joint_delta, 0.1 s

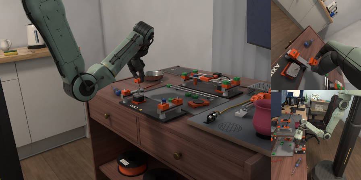R joints -6 9 115 36 -100 -73, 534 166 115, 27 0 -96, 4 100 1, 10, tips 19 37 149, 21 78 150, 8 55 76, -14 52 68. Torso joints 605. Base. Camera -92 -809 412, 50 81 -30, 84 -54 -6

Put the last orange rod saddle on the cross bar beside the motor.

R498505490516487483490t502516495i502484496m500500500r500500500 B500500500
